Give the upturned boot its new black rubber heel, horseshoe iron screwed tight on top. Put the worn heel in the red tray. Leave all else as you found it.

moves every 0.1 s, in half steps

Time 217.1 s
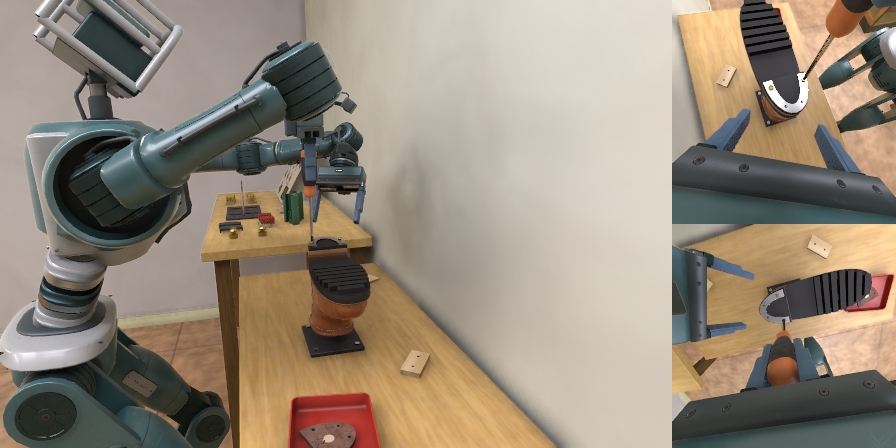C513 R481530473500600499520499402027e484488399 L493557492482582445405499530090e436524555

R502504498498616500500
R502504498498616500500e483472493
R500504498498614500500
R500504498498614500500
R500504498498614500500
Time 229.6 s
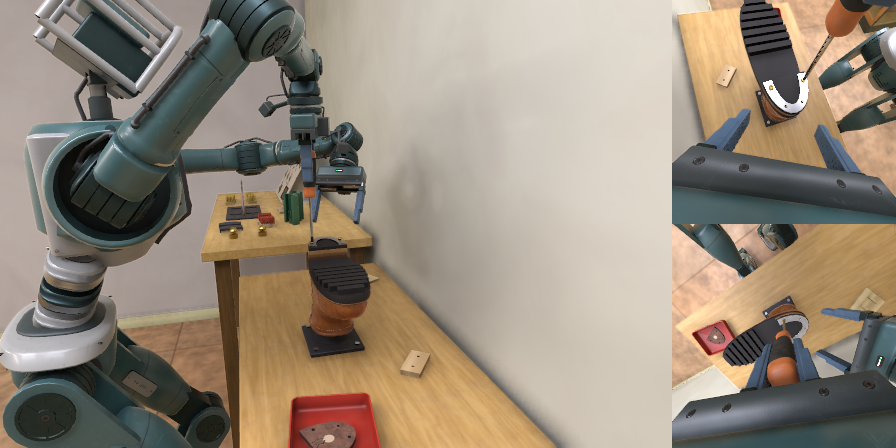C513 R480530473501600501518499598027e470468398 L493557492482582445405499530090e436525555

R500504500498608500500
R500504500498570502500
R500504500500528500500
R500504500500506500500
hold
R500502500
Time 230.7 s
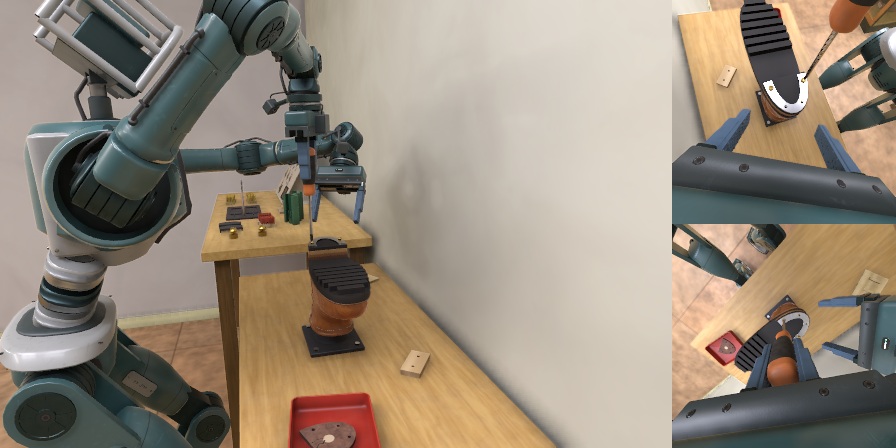C513 R480529473500600501518499598027e468466398 L493557491482582445405499530090e436524555

R502502500500384500500
R502500500500384500500
R500500500502384500500e525530494
R500500500502384500500
R500500500500384500500
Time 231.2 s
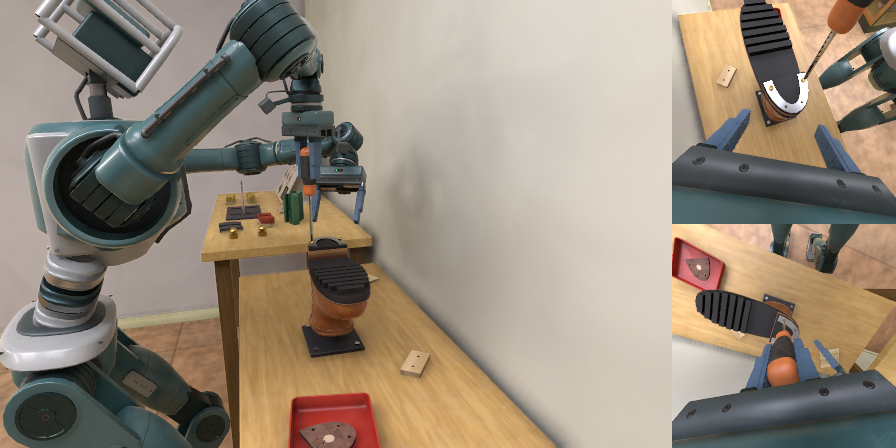C513 R481529473499600501424499565027e476475397 L493557491482582445405499530090e436524555

R500500500500384500500
R500500500502384500500e516526501
R502500500502384500500
R500500500500384500500
R500502502500384500500
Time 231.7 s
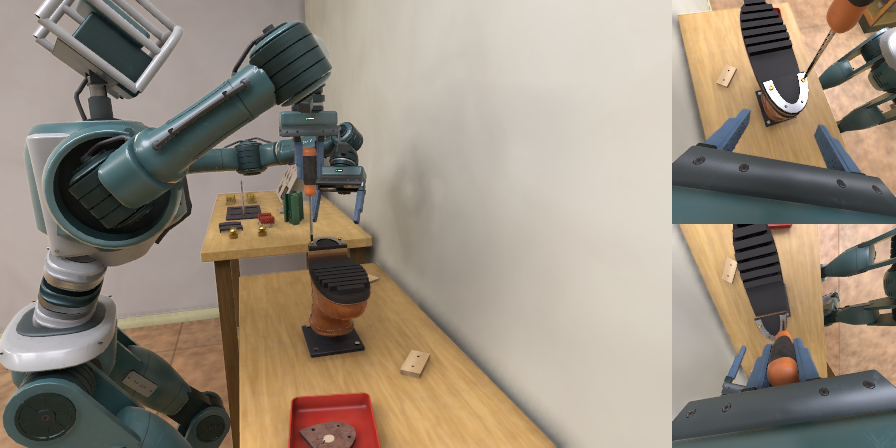C513 R481529473499600500406499466027e481483398 L493557492482582445405499530090e436524555

R500504502502386500500e515524506
R500506502502396500500
R500508500500420498500
R500508500500488500500
R500504498498556500500
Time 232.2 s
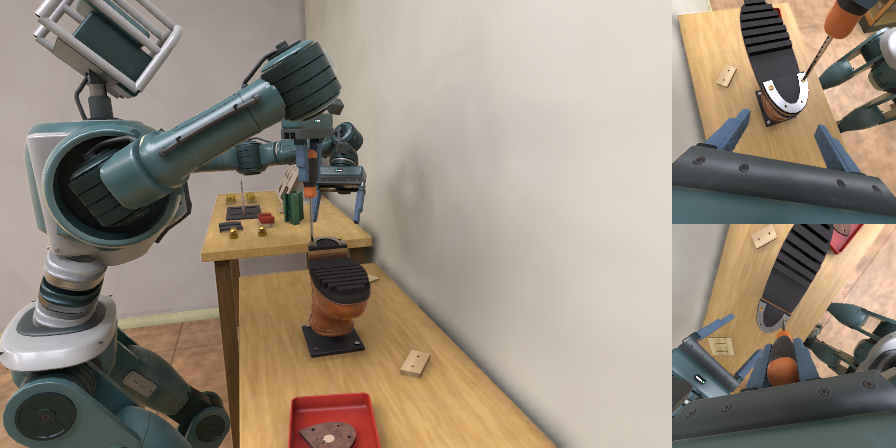C513 R481530473499600500436499423027e484488399 L493557492482582445405499530090e436524555

R500504498498594500500e487476494
R500504498498602500500
R500504498498602500500
R500504498498596500500
R500504498498564500500e490482498
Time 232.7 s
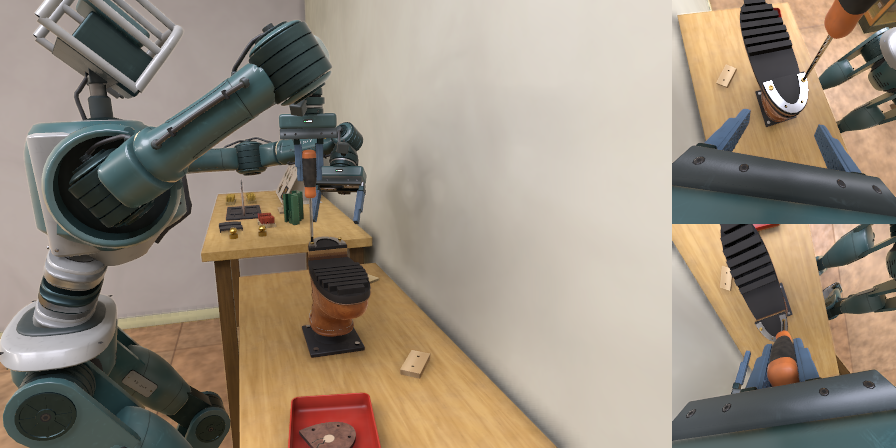C513 R481530473499600501400499497027e481483397 L493557491482582445405499530090e436524555

hold
hold
hold
R500504500498538500500
R500504500498576500500
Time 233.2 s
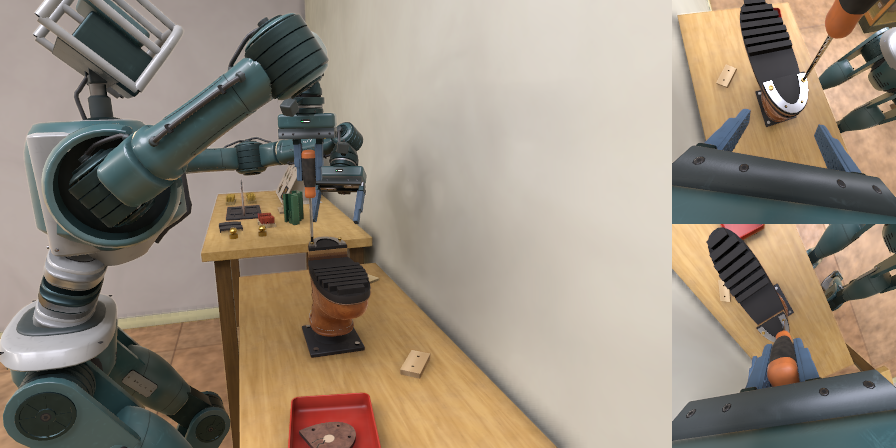C513 R481530473499600501402499518027e480481397 L493557491482582445405499530090e436524555

R500504500498592500500e484476501
R500504500500592500500
R500504500498594500500
R500504500498590500500
R500504500500558500500
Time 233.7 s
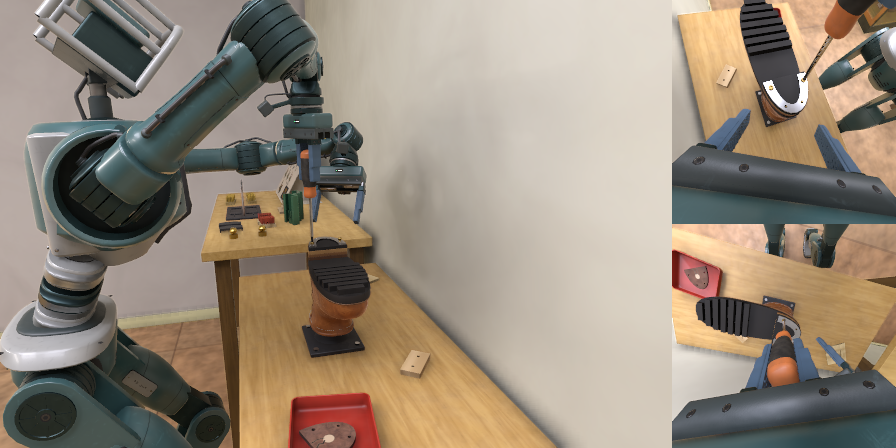C513 R481530473500600501438499579027e476475397 L493557492482582445405499530090e436524555

R500504500500524500500e492490499
hold
hold
R500504500500542500500
R500504500500582500500
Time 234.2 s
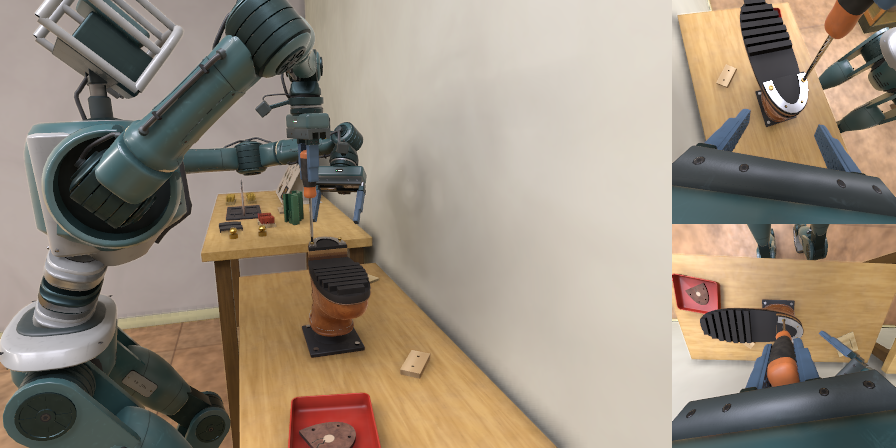C513 R481530473500600501462499592027e475474397 L493557491482582445405499530090e436524555

R500504500500602500500e475470506
R500504500498598502500
R500504500500566500500
R500504500500528500500
hold
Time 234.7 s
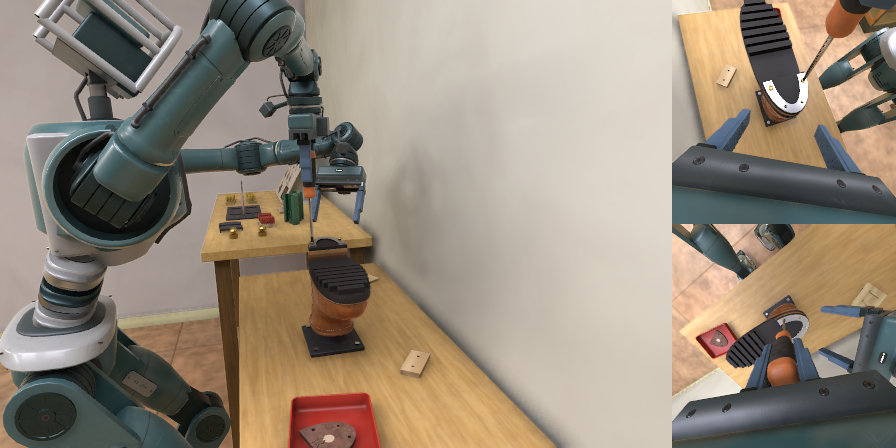C513 R480530473501600501514499599027e470468398 L493557492482582445405499530090e436524555

hold
R500502500500496500500
R500498500500486500500
R500494500500482500500
R502490500500486500500
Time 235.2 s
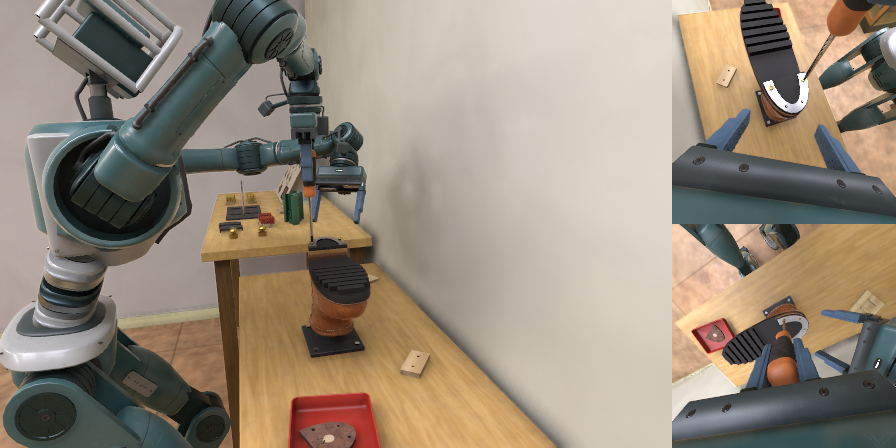C513 R480530473501600501506499600027e471469398 L493557491482582445405499530090e436524555

R502486500500492500500
R500486500500492500500
R500488502500472500500
R504490501500446500500
R510490500500418500500
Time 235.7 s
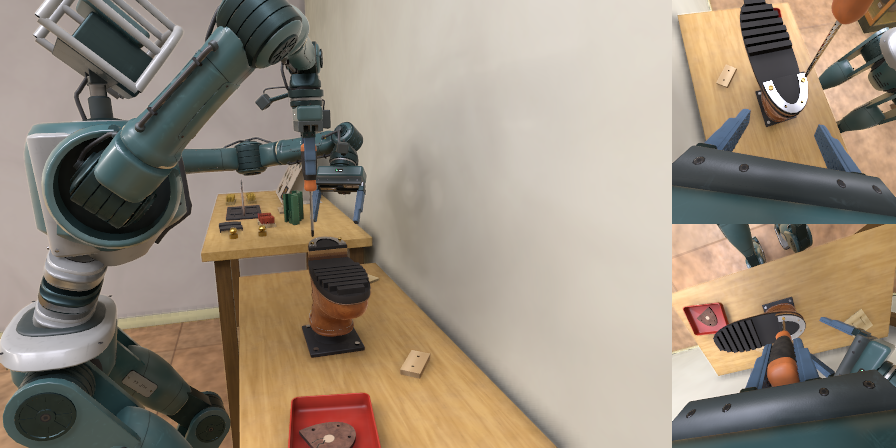C513 R481526473500600501475499597027e472471398 L493557492482582445405499530090e436524555

R512490502500398500500e521522503
R513492504500390498500
R515494504500388498500
R515494504500388500500
R517494503500388500500e520526509
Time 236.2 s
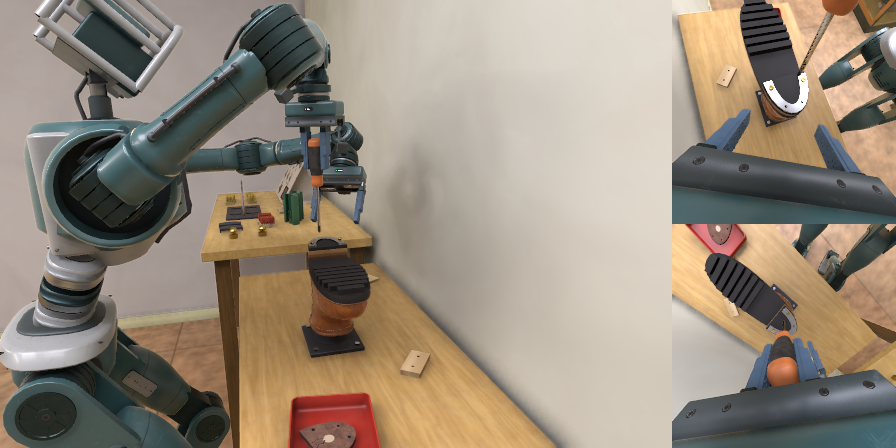C513 R485524474500600500405500532027e478478399 L493557491482582445405499530090e436524555

R517496503500386498500e516524510
R515496504500386498500e516524510
R517496503500386500500e516526512
R517496503500388500500e516524512
R517500503500388500500e514524512
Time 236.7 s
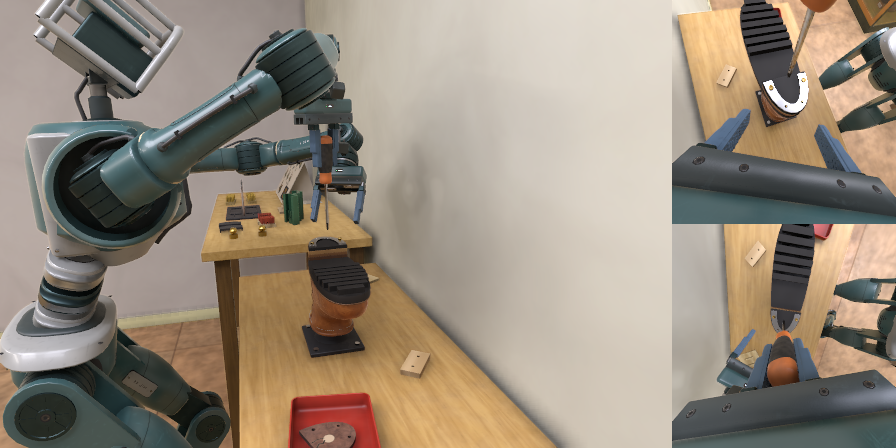C513 R489523475500600500423500437027e482484401 L493557492482582445405499530090e436524555

R517500503500388500500e512520512
R517500503500386500500
R515498504500386500500e504506510
R515502504500386498500e501502508
R515502504500390498500e503506508
